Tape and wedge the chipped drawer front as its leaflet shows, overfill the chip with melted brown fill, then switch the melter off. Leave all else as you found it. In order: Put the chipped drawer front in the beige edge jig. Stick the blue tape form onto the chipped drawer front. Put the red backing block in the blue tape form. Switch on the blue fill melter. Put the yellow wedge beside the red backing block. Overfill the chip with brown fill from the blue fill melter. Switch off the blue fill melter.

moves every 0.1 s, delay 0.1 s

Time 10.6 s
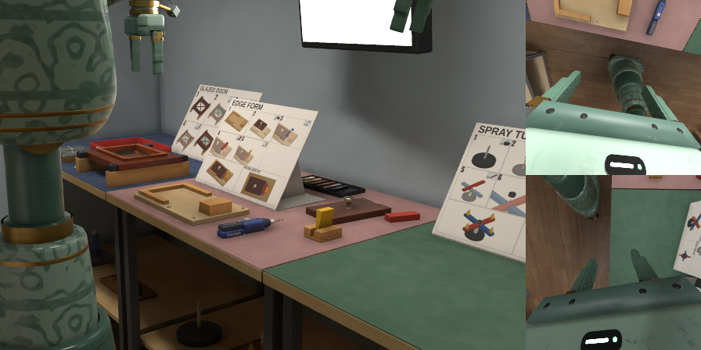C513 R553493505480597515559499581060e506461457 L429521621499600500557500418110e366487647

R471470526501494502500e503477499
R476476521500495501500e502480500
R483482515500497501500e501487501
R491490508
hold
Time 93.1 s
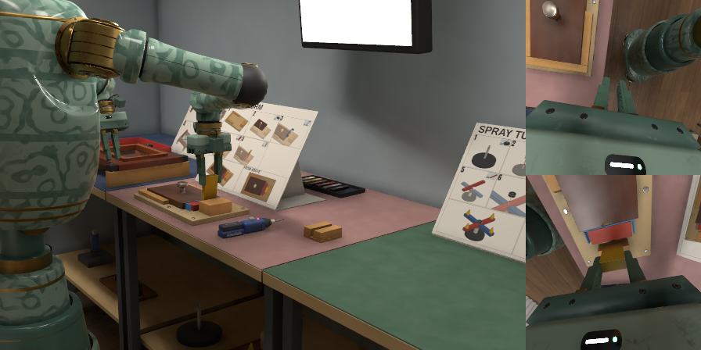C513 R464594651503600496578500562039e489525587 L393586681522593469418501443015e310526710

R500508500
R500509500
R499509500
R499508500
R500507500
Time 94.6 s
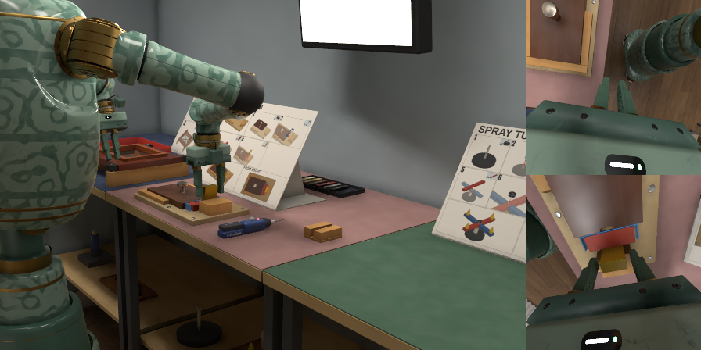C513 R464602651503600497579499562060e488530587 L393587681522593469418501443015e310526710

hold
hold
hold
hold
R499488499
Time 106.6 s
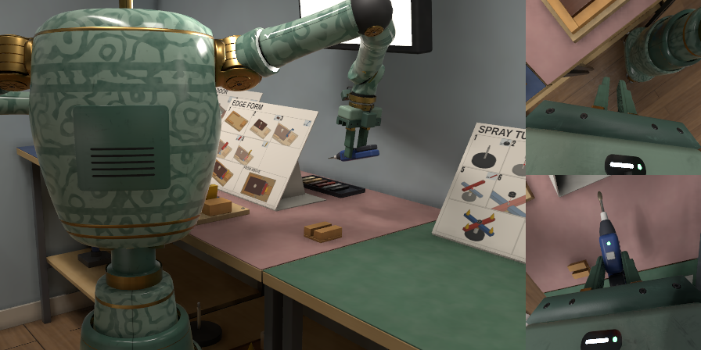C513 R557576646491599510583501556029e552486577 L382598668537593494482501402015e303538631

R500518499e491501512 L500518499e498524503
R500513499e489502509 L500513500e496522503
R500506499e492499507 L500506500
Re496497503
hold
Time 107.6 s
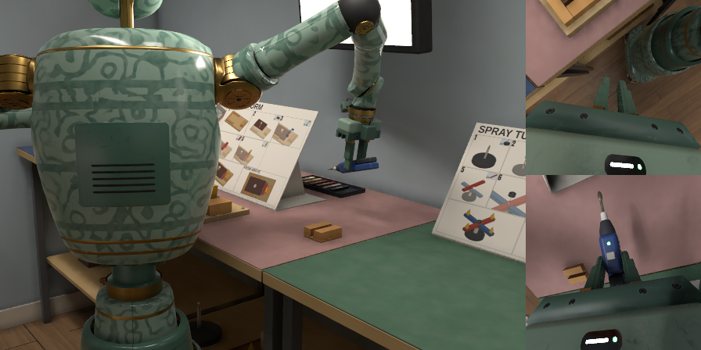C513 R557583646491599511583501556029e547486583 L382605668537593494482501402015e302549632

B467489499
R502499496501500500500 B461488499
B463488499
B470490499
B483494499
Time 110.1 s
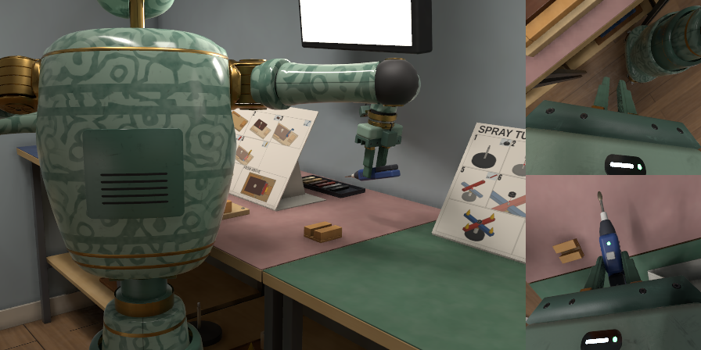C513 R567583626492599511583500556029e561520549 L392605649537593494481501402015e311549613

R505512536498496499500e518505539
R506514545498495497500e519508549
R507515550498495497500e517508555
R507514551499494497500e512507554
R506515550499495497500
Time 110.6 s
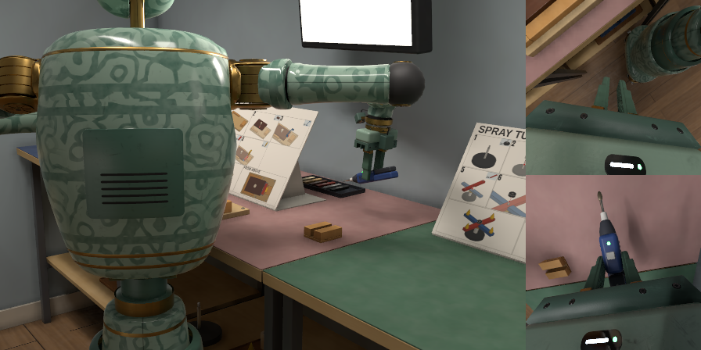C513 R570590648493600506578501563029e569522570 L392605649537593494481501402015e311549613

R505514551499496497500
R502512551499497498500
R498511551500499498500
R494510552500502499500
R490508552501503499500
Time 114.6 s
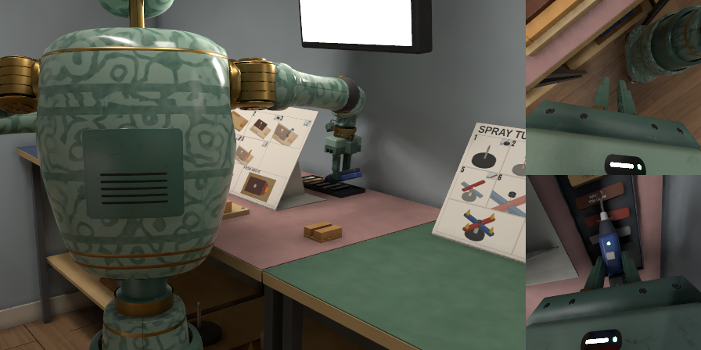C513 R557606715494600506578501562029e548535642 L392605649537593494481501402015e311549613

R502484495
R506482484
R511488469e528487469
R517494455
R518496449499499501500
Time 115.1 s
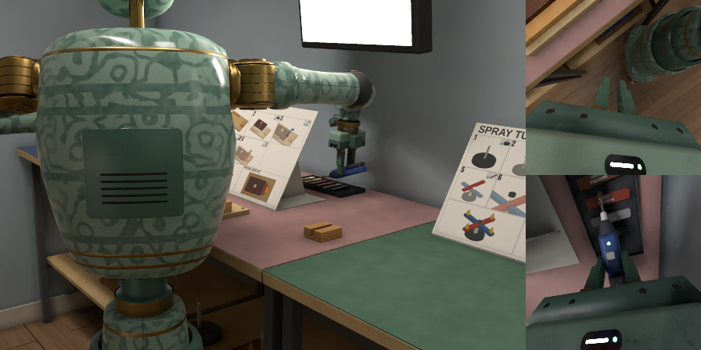C513 R560600709497600504578500562029e555531635 L392605649537593494481501402015e311549613

R517496446499498500500
R515494445499497500500
R513492445499496500500
R510491445499494500500
R502491446499493500500
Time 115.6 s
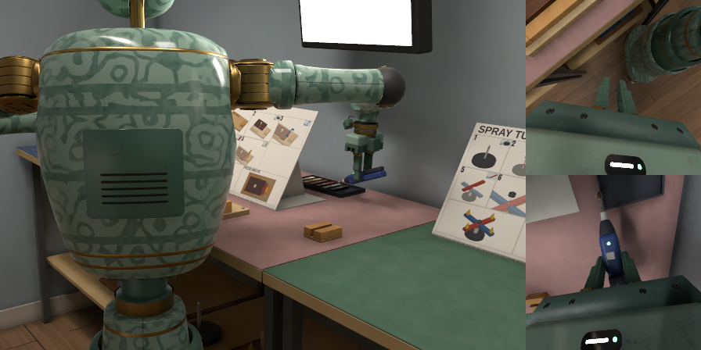C513 R569597679497600504575499566029e568527608 L392605649537593494481501402015e311549613

R495490447499492499500e507496449
R485488449499490499500e502496451
R477487453499489499500
R470487460498488498500
R463486469498487498500
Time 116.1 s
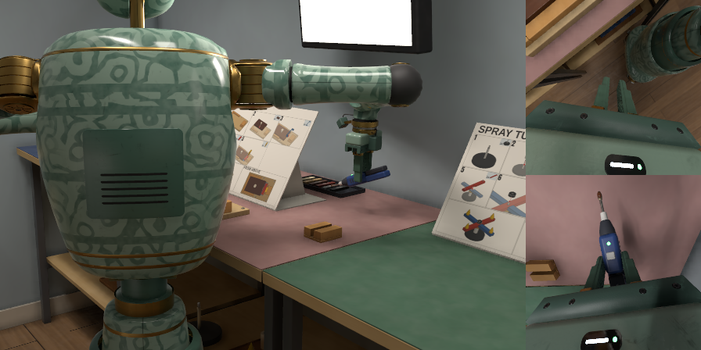C513 R565592655500600504564497576029e571524582 L392605649537593494481501402015e311549613

R456485479499486498500
R451484488499485498500e500499503
R449486496498484498500e503502517
R447488502498482498500e503503532
R447491508499481497500e501504546
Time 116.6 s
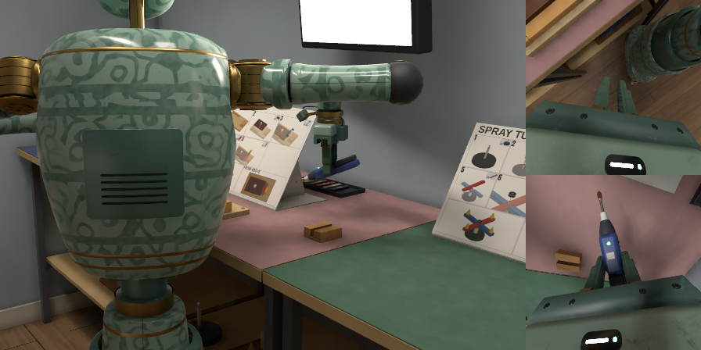C513 R540585646505600502540496592029e571522579 L392605649537593494481501402015e311549614

R447495513499480497500
R448498517499480497500
R448499519499479496500
R449500521499478496500
R450502523499477496500e472509568
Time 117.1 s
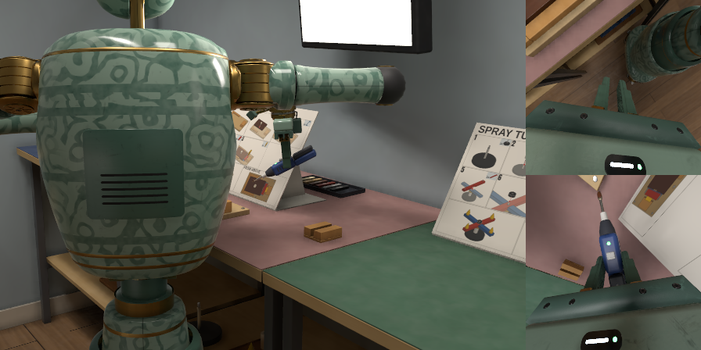C513 R512583654511599503504496600029e568526609 L392605649537593494481501402015e311549614

R451504524500477496500
R453505524500477496500
R455508524500479497500
R459510523500482497500
R467510519500485498500
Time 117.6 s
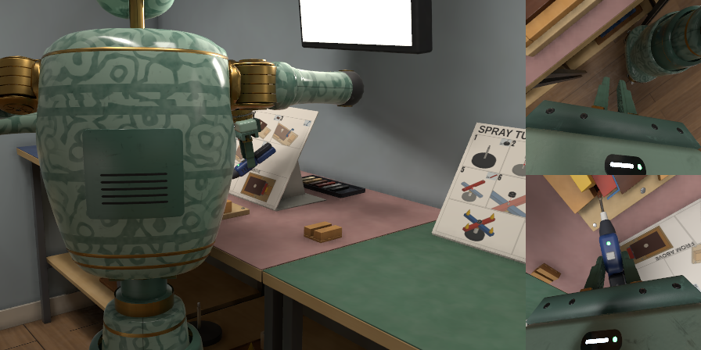C513 R487586666517598507464499593029e550531641 L392605649537593494481501402015e311549614

R475508515500489499500
R487505509500494500500
hold
hold
R501499499
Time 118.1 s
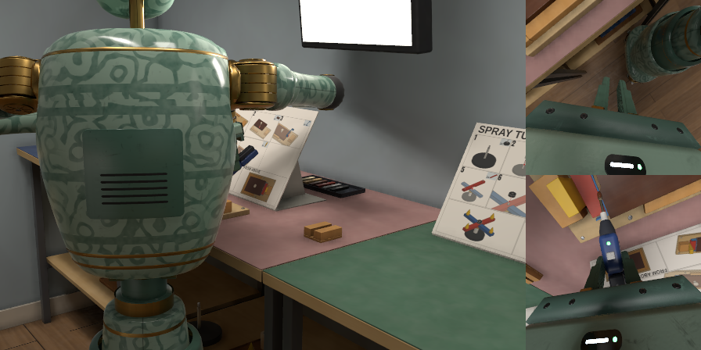C513 R478589672517598509452500588029e539534650 L392605649537593494481501402015e311549614

hold
hold
R496507496
R493514494
R493514495
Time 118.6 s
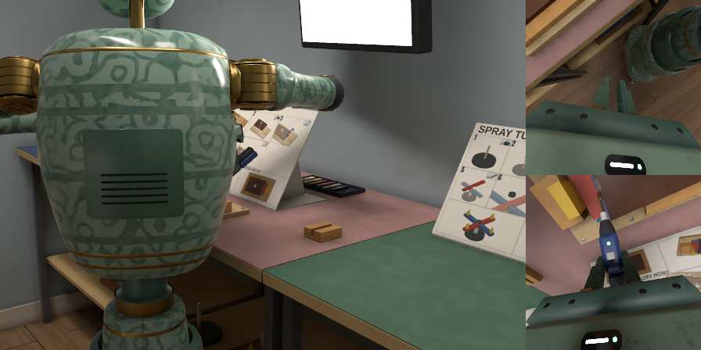C513 R477591671517598509452500588029e539535650 L392605649537593494481501402015e311549614

R497510497
hold
R501502499
hold
hold
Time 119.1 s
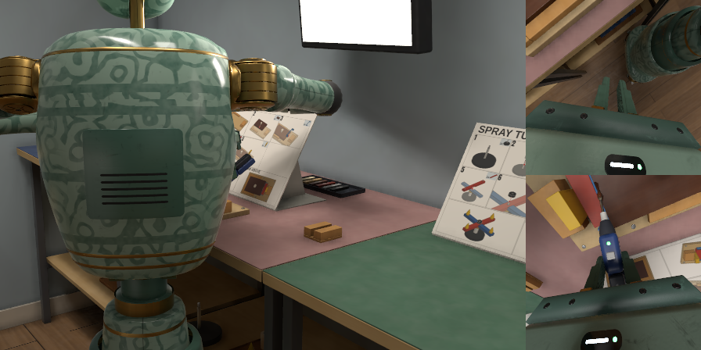C513 R476595670516598509452500588029e538538650 L392605649537593494481501402015e311549614

R500501500501500498500
hold
hold
R501501500
hold
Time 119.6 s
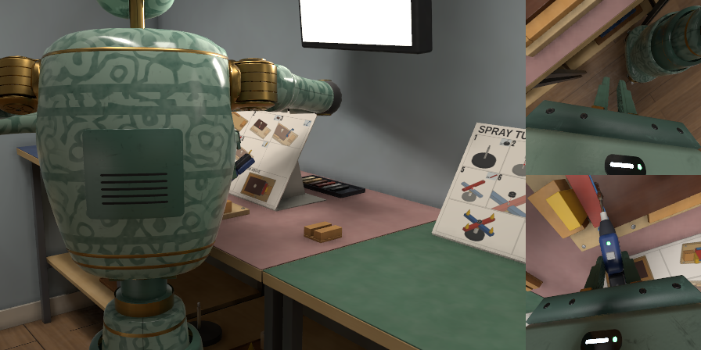C513 R476595670517598509452500588029e538538651 L392605649537593494481501402015e311549614

hold
hold
hold
hold
hold
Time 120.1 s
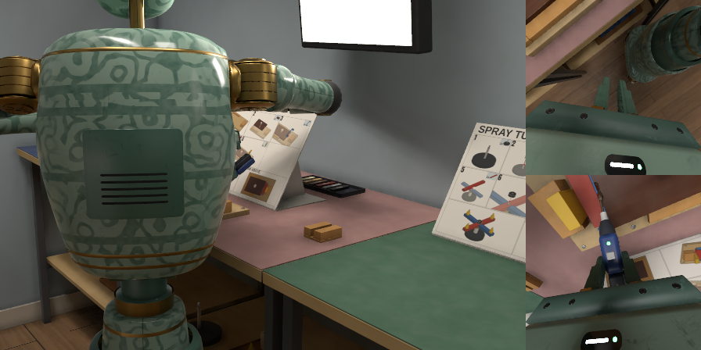C513 R476595670517598509452500588029e538538651 L392605649537593494481501402015e311549614

hold
hold
hold
hold
hold
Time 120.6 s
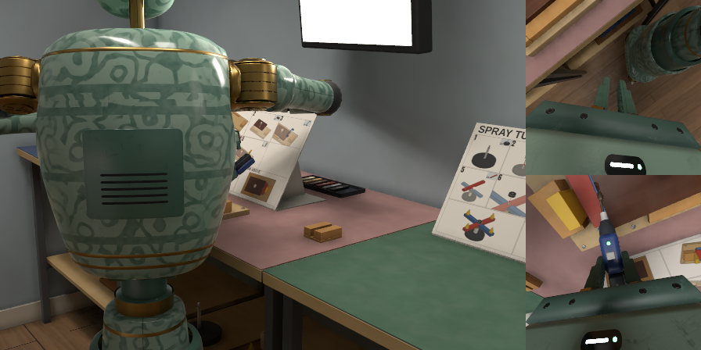C513 R476595670517598509452500588029e538538651 L392605649537593494481501402015e311549614

R502491500
R504482499501501499500
R514479494500505500500
R528482489500510501500
R540485484500514503500
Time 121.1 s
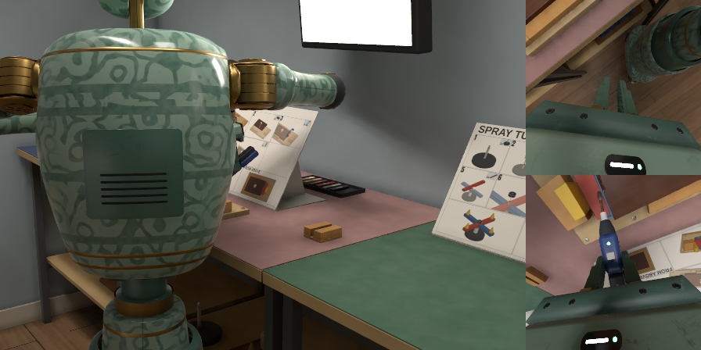C513 R480588669517598509457500590029e540534650 L392605649537593494481501402015e311549614

R546488481501517503500
R548490478501520503500
R548492476500523504500
R548495475500523504500
R549497476500523504500
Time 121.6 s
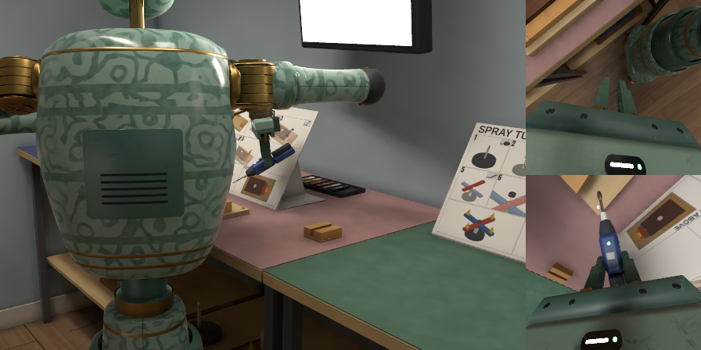C513 R504583658512599505490496599029e561528627 L392605649537593494481501402015e311549613

R550498478500522504500
R550499479501521503500
R550501481501520503500
R550502484500519503500
R551505489500518503500
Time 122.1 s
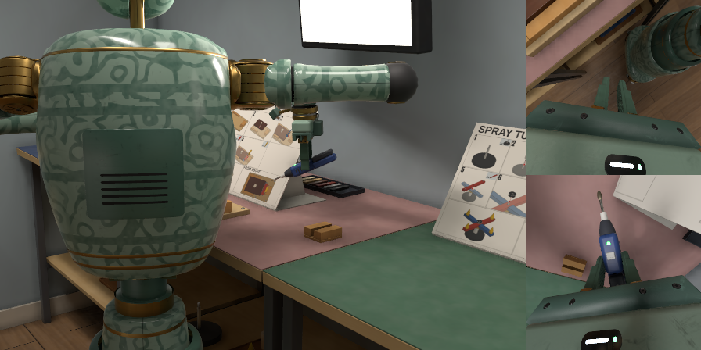C513 R530583647506600502528496596029e571523592 L392605649537593494481501402015e311549613

R551509495501517503500e497498465
R550512501501516502500e498502477
R548513506501515502500e499503489
R544514514501514502500e500503506
R540514524501513502500e502505519
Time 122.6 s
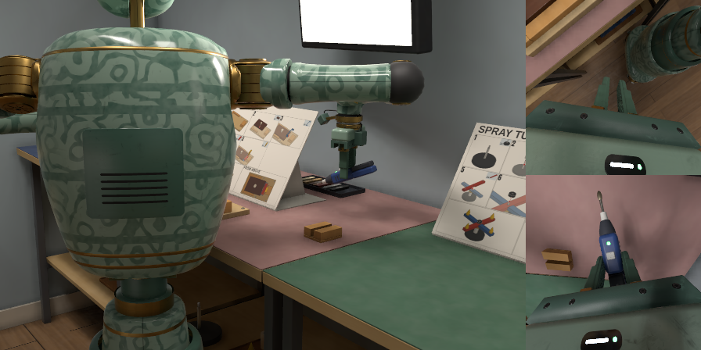C513 R556589647501600502555498583029e570522576 L392605649537593494481501402015e311549613

R533512535501512501500
R526510542501512501500
R517511546501510501500
R510510550501509500500
R501508553501507500500
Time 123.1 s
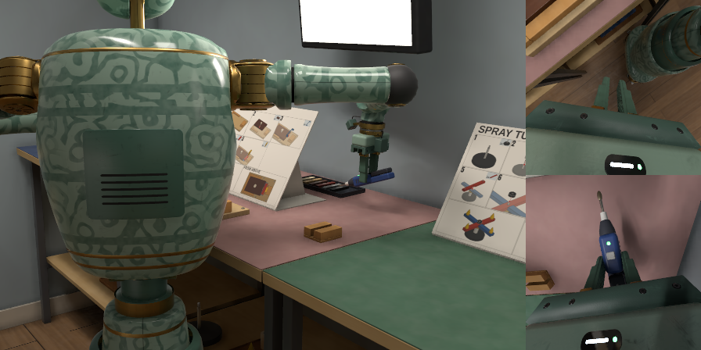C513 R571596667497600503571500570029e571525592 L392605649537593494481501402015e311549614

R493507553501506500500
R487506553501505500500
R485505553501504500500e481506553
R484502550
R483499547
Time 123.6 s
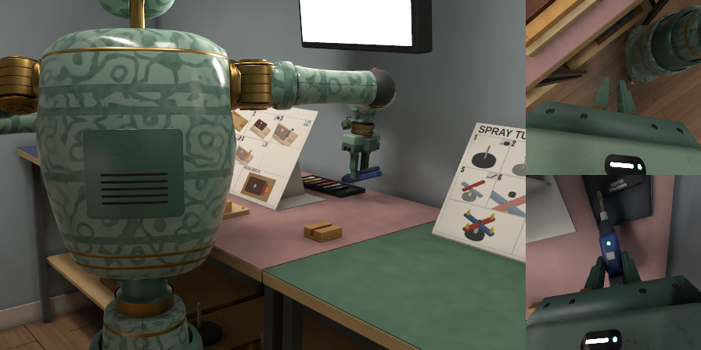C513 R568599691496600503578501563029e565529619 L392605649537593494481501402015e311549614

R483499543
R483501539
R485507531
R487513521
R491514511
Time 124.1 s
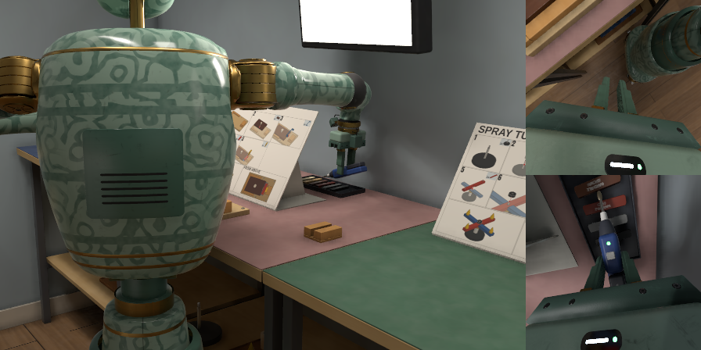C513 R560602713496600504578501562029e551532639 L392605649537593494481501402015e311549614

R495510505
R498505501500500500500
hold
hold
R499501499499500499500
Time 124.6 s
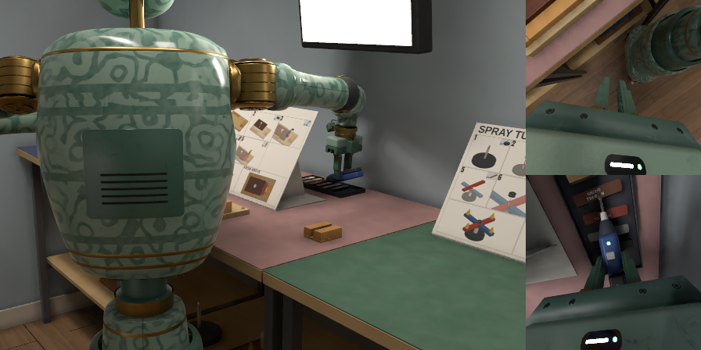C513 R558605715495600505578501562029e548535643 L392605649537593494481501402015e311549613

hold
hold
hold
hold
hold
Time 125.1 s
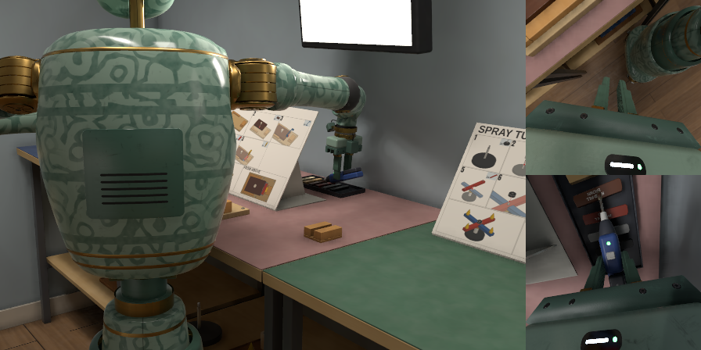C513 R558605715496600505578501562029e548535642 L392605649537593494481501402015e311549613

hold
hold
hold
hold
hold
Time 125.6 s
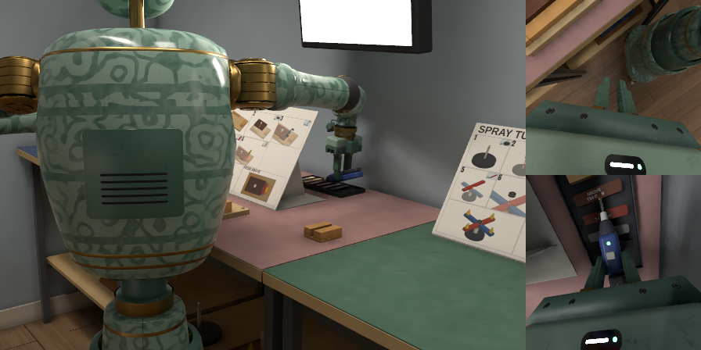C513 R558605715496600505578501562029e548535642 L392605649537593494481501402015e311549614

hold
hold
hold
hold
hold
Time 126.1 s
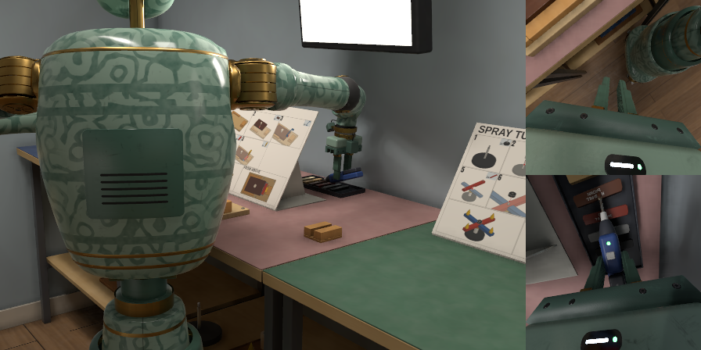C513 R558605715496600505578501562029e548535642 L392605649537593494481501402015e311549614

hold
hold
hold
hold
hold
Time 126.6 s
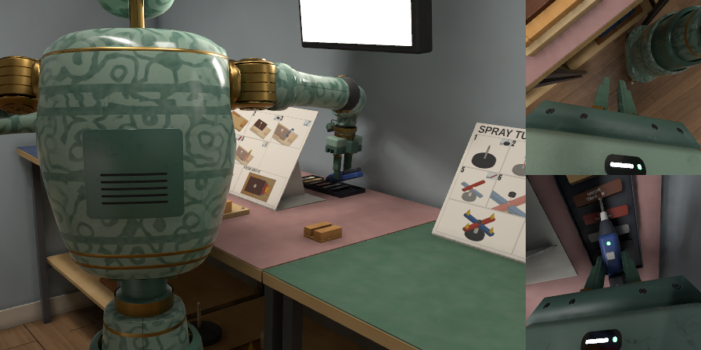C513 R558605715496600505578501562029e548535642 L392605649537593494481501402015e311549614

hold
hold
hold
hold
hold
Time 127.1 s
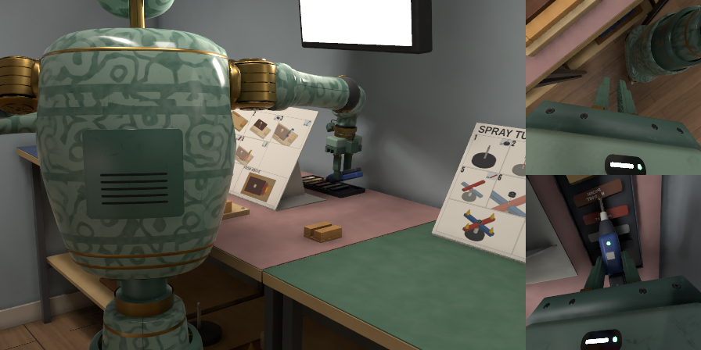C513 R558605715496600505578501562029e548535642 L392605649537593494481501402015e311549613

hold
hold
hold
hold
R500491499
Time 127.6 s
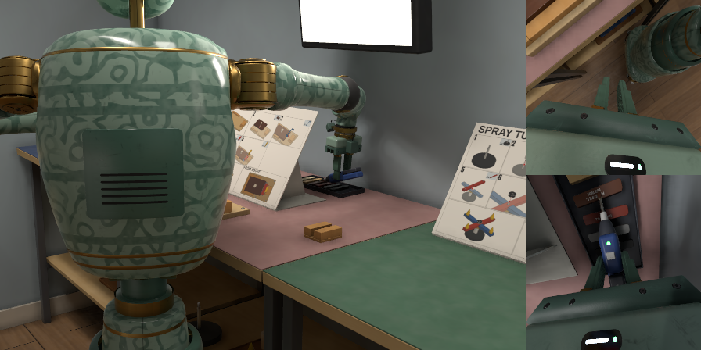C513 R558605715496600505578501562029e548535642 L392605649537593494481501402015e311549613

R502482496
R506482485
R511489470
R516495457
R518498450
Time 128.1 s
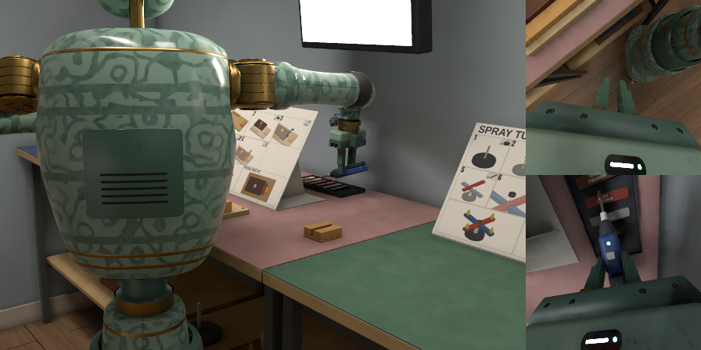C513 R561599707497600504578500562029e555531635 L392605649537593494481501402015e311549613

R517497447499498501500
R515495446499497501500
R513493446499496500500
R510492446499495500500
R503490446499493500500
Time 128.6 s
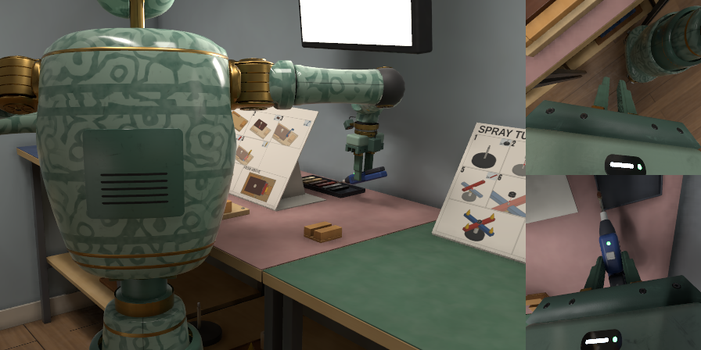C513 R570598680498600504575499566029e568527609 L392605649537593494481501402015e311549613

R496489448499492499500e507494450
R487489450499491499500e503497450
R479488453499490499500
R471487459499488498500
R464486467498487498500
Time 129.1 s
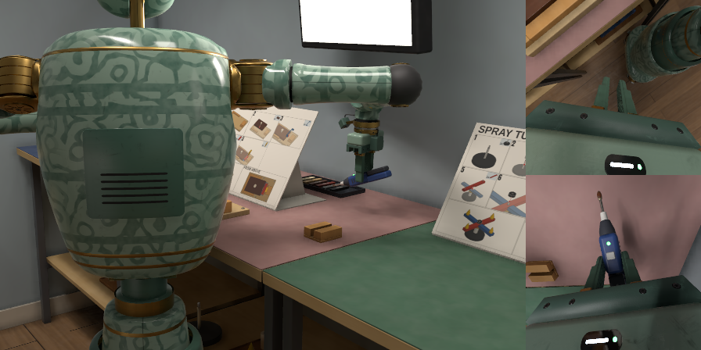C513 R565592654500600503564497577029e571524583 L392605649537593494481501402015e311549613

R457485478498486498500
R453484487498485498500
R450486495499484498500e502501513
R448488500499483498500e502504527
R448491507499482498500e502505540
